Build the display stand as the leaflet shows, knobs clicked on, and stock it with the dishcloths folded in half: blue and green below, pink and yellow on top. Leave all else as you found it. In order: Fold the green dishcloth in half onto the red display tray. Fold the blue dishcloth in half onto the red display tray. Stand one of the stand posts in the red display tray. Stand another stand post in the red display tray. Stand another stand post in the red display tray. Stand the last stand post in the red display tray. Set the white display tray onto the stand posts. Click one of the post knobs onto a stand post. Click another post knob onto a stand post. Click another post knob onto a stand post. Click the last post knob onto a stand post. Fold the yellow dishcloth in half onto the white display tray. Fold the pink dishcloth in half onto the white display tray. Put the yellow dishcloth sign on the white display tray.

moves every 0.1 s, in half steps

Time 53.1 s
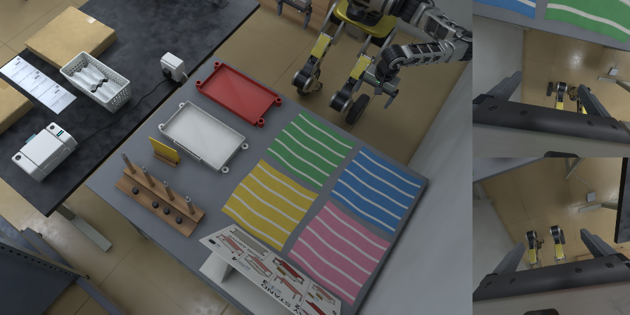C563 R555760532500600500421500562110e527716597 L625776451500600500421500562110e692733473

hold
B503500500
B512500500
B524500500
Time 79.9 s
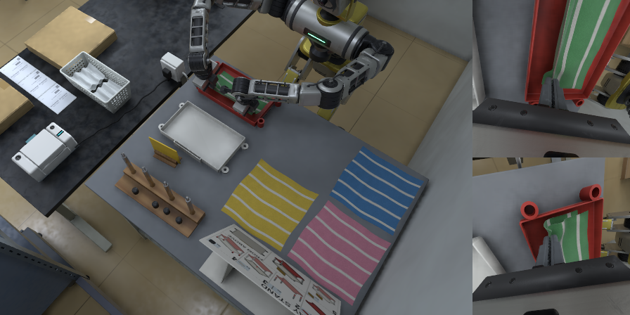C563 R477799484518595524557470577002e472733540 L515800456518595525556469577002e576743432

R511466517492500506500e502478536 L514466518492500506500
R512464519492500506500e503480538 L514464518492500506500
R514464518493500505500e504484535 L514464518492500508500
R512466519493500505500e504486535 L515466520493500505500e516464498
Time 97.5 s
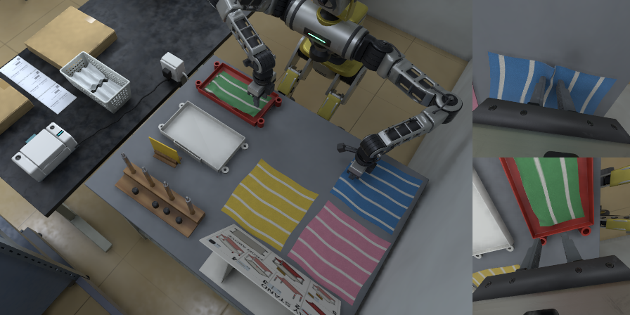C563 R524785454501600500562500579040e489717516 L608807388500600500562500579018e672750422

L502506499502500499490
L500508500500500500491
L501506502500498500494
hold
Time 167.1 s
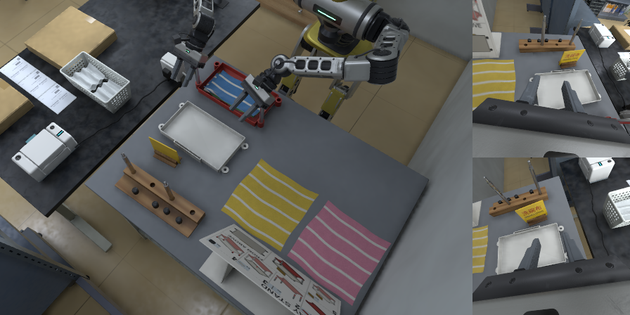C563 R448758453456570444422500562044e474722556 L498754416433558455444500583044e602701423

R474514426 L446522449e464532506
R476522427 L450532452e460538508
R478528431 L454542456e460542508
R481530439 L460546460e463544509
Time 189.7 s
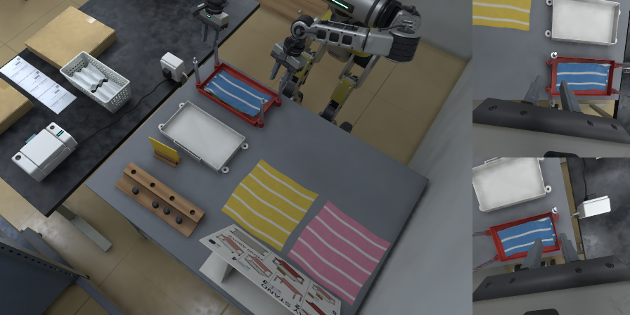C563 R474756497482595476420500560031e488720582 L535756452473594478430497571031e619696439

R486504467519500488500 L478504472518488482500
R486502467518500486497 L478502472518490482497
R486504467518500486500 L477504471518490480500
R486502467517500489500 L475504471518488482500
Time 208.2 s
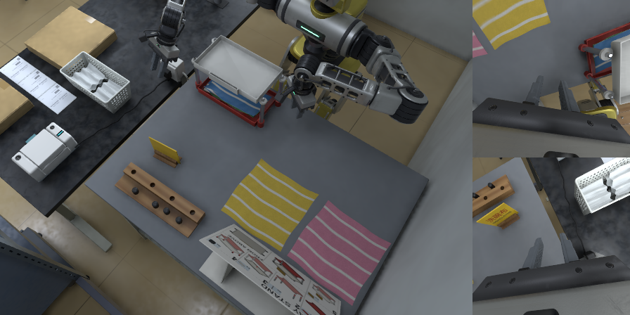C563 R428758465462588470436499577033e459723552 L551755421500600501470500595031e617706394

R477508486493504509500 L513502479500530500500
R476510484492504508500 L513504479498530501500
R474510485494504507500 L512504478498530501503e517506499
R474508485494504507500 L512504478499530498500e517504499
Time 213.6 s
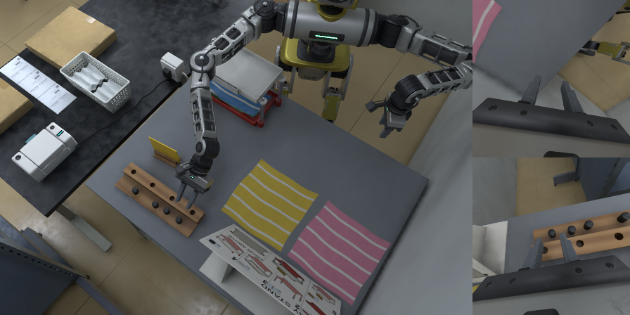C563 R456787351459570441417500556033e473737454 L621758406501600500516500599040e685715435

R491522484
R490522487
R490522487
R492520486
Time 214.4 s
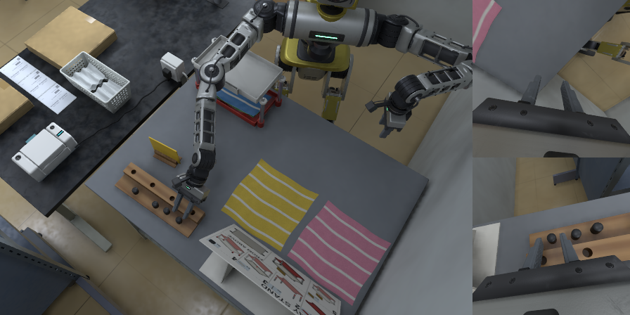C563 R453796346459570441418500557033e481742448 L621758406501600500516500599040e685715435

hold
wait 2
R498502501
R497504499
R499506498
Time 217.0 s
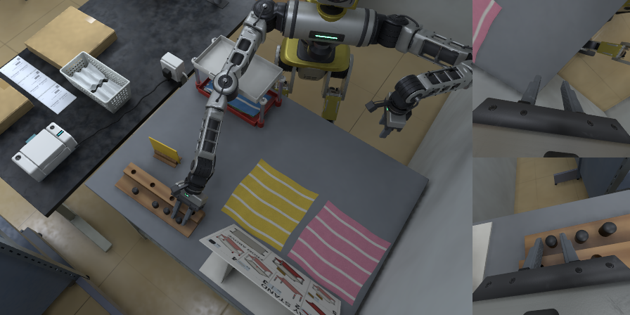C563 R451803342459569440417500556022e492748443 L621758406501600500516500599040e685715435

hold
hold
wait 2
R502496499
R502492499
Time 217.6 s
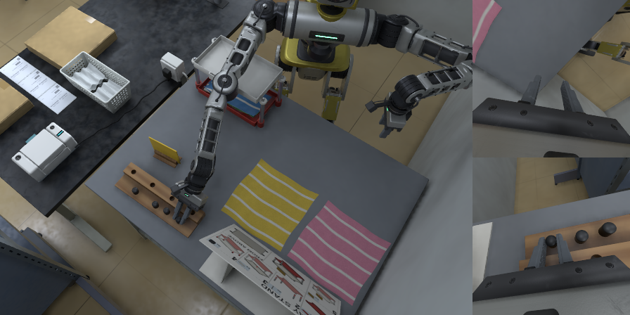C563 R451803342459569440417500556021e492748443 L621758406501600500516500599040e685715435

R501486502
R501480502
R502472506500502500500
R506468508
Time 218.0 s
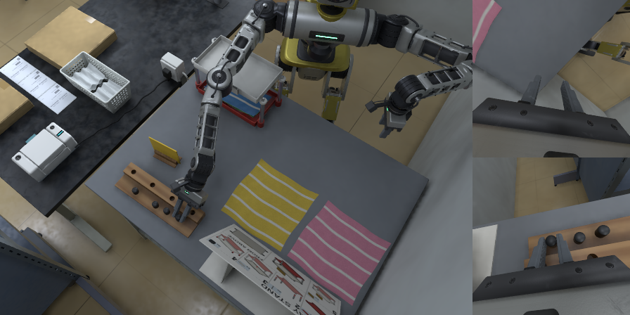C563 R451798343459569441418500557021e487745445 L621758406501600500516500599040e685715435

R512464514
R520462522501500497500
R526456532
R532452541
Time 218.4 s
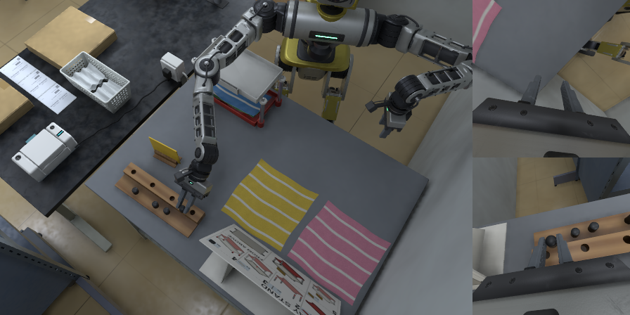C563 R456788349459569441418500557021e476739451 L621758406501600500516500599040e685716435

R539448547
R542448550
R543450551500504500500
R544452553500508500500
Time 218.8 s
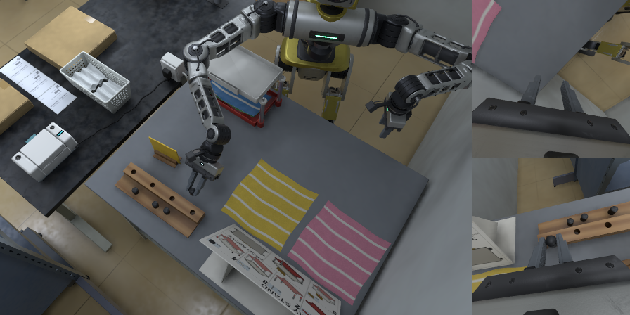C563 R466777360458569441419501558021e467732460 L621758406501600500516500599040e685716435

R546456554502514499500
R547460556502522499500
R550462559502526499500
R550464559500526500500
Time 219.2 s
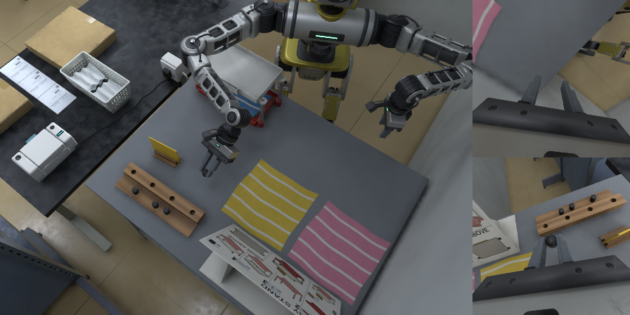C563 R476768373449569449429501571021e466728463 L621758406501600500516500599040e685715435

R550464559500526500500
R550466559502526499500
R553466560502526499500
R553466560502526499500e521474478
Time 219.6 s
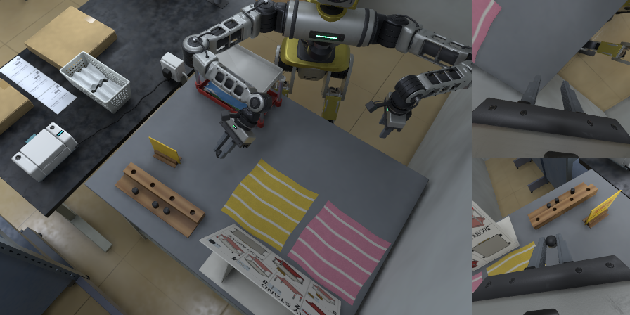C563 R486761385441569458442501582021e468725460 L621758406501600500516500599040e685715435

R553464560502526499500e526456479
R551464561503526501500e532444478
R550466559503528501500e535438481
R550470557502528499500e541434483
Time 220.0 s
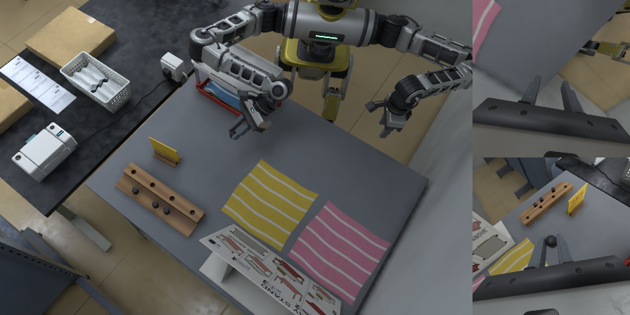C563 R499752400433569472462500592021e474713456 L621758406501600500516500599040e685716435

R546474554502526499500e543430489
R541480552502528499500e543430495
R534488546502530499500e545442494
R528492541500530500500e540454497
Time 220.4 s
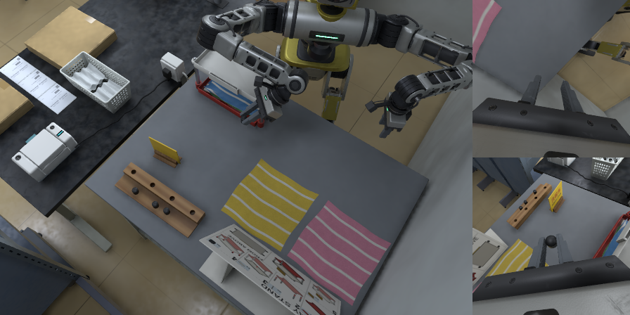C563 R507749411429569487482500598021e484699454 L621758406501600500516500599040e685716435

R522498538499530498500e533464497
R520500537501530497500e532472498
R521502535502530499500e529478497
R521502535500530500500e528482495
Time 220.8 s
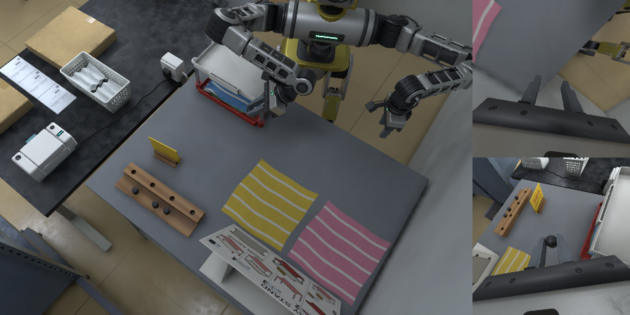C563 R512749419428569504506500600021e491692454 L621758406501600500516500599040e685716435

R521502535500530500500e525480498
R520502537500530500500e526478500
R522502537500528500500e528476504
R521502535500528500500e528476506
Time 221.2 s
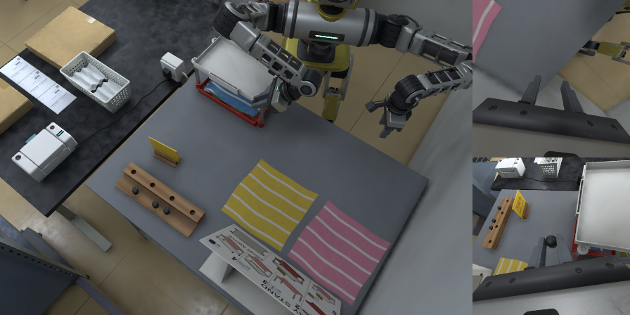C563 R516749428431569520528500596021e497687454 L621758406501600500516500599040e685715435

R521502535502530499500e527476508
R522502537502530499500e527474508
R523502534499530498500e525476509
R520504533499530498500e516486506
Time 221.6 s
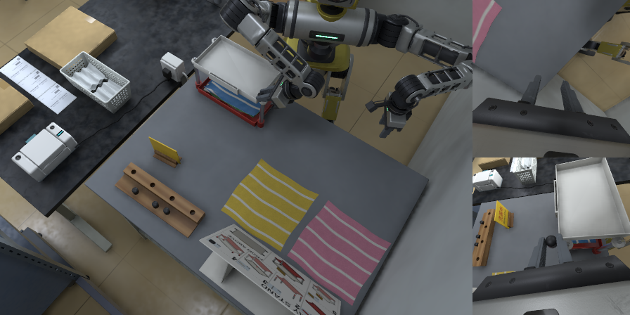C563 R521750435438570535549500587021e503682456 L621758406501600500516500599040e685715435

R517508532500526500500
R515510526500520500500
R511516521500512500500
R505522517
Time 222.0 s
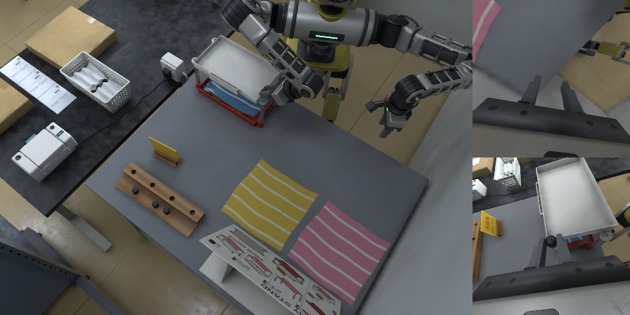C563 R524752440442570543560500580021e504682455 L621758406501600500516500599040e685716435

R501522513
R499520509
R500514506
R500508504
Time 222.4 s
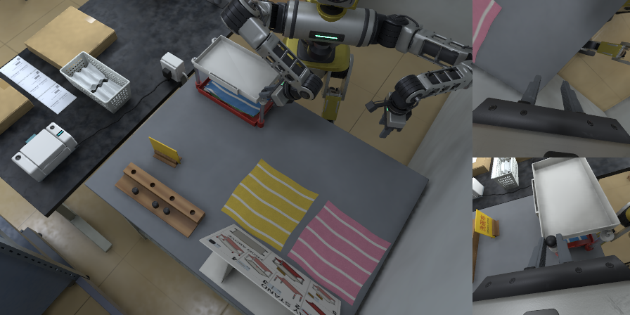C563 R524756443442570543560500580021e503683454 L621758406501600500516500599040e685715435

R499504503
hold
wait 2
R499504498
R501510497
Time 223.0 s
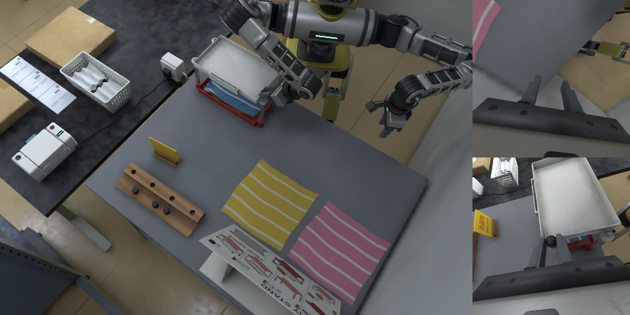C563 R524757443442570543560500580021e503683454 L621758406501600500516500599040e685715435

R501512497
R499512498
R500510500
R500508500
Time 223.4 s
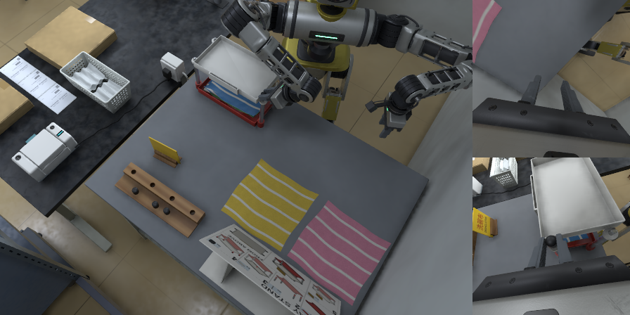C563 R524760443442569543560500580021e503685453 L621758406501600500516500599040e685716435

R500506500
R500504500
R500504500
R500504500
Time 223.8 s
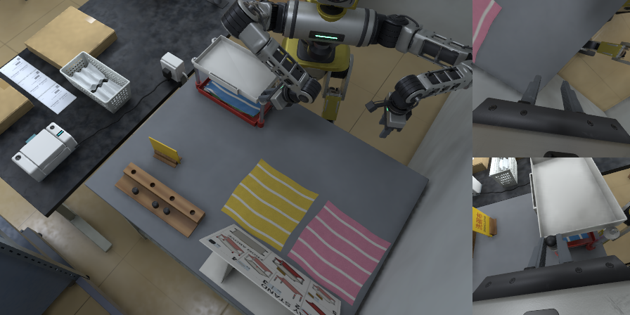C563 R524761443442570543560500580021e503685452 L621758406501600500516500599040e685716435

R500504500
R500504500
R500504500
R500504500
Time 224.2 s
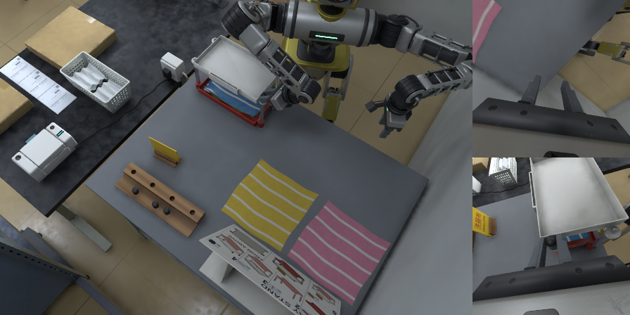C563 R524761443442569543560500580021e504686452 L621758406501600500516500599040e685716435

R500504500
R500504500
R500506500
hold
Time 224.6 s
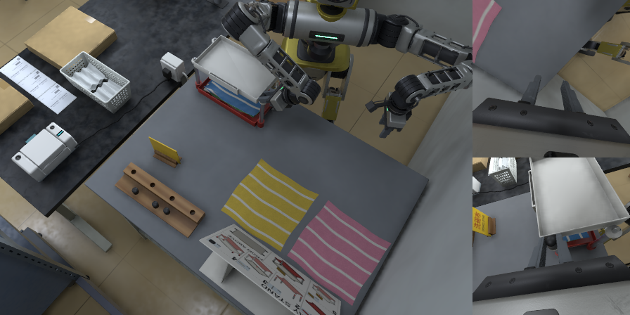C563 R524763443442569543560500580021e504686451 L621758406501600500516500599040e685715435

R500504500
R500504500
R500506500
hold
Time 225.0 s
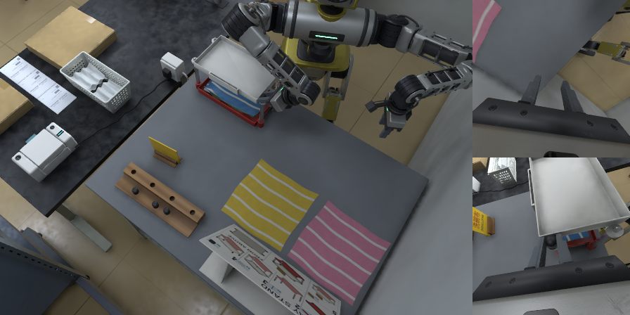C563 R524764443442570543560500580021e504687451 L621758406501600500516500599040e685715435

R500504500
R500506500
R500508500
R500510500
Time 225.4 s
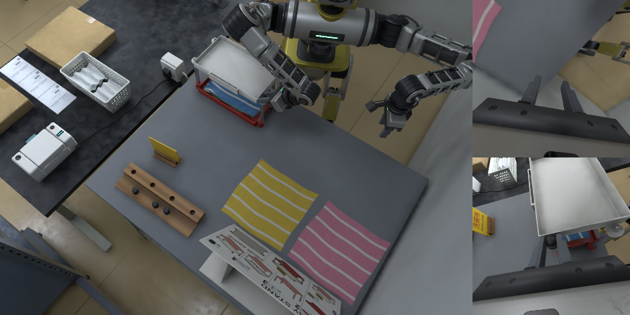C563 R524764443442569543560500580021e504687451 L621758406501600500516500599040e685715435

R500500500
hold
hold
hold
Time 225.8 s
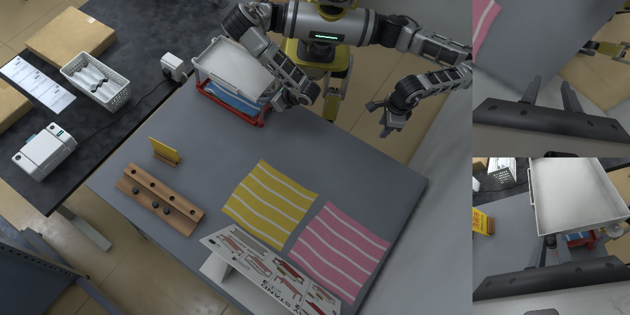C563 R524764443442569543560500580021e504687451 L621758406501600500516500599040e685716435

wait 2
R500504500
R500510500
R500516500
R499518498
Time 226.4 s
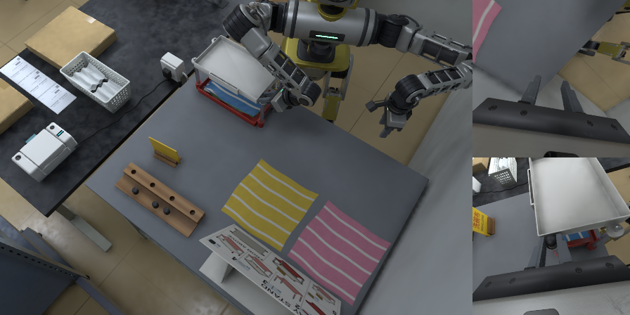C563 R524764443441568543560501580021e504687450 L621758406500600500516500599040e685715435

hold
R498518501
hold
hold
hold
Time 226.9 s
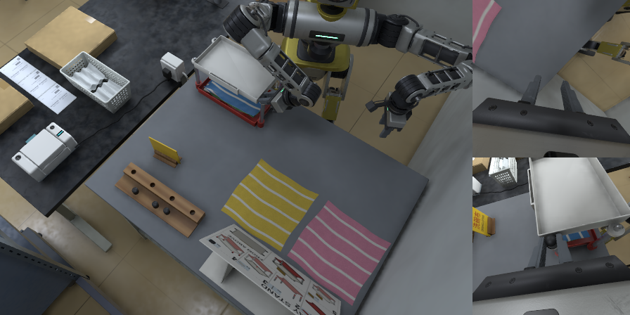C563 R524764443441568543560501580021e505688450 L621758406500600500516500599040e685716435

R498518501
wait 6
R497506499499500498500
R498508501498500496500
R498506501
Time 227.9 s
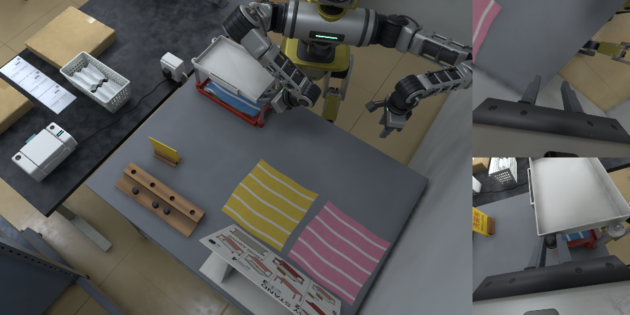C563 R524765442442569543560500580021e504688450 L621758406501600500516500599040e685716435

R500504500
R500500500
R500498500
hold
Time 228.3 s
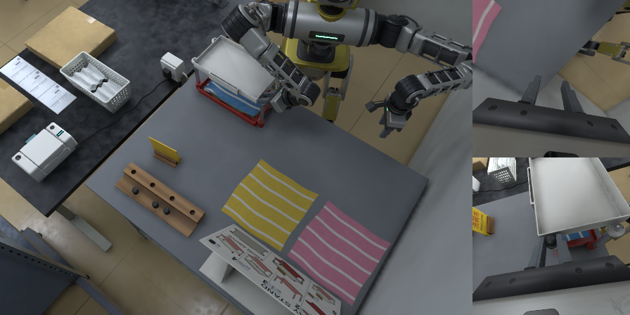C563 R524764443442569543560500580021e504687451 L621758406501600500516500599040e685716435

hold
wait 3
R500500500
R500502500500500500511
hold
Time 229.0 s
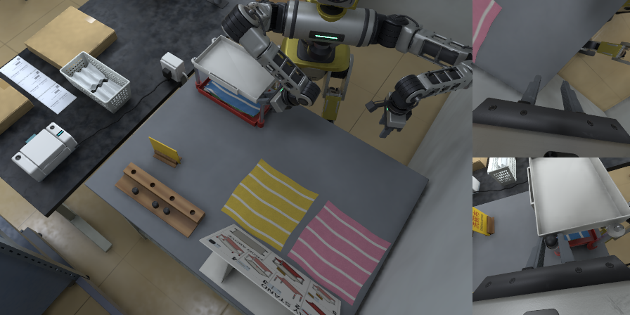C563 R524764443442569543560500580032e504687451 L621758406501600500516500599040e685715435

hold
hold
R502498499
R504494498
R505488496
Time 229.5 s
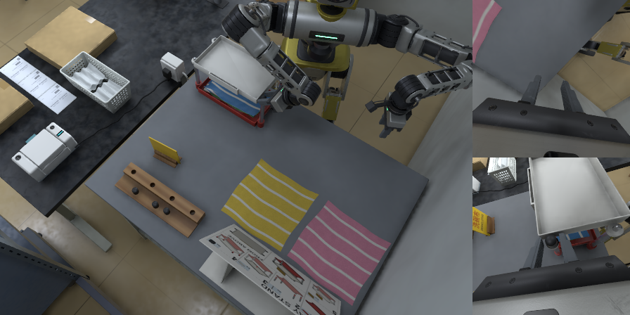C563 R524764442442569543560500580032e504687451 L621758406501600500516500599040e685715435

R508482494
R510476494
R510474492502500499500
R509476490
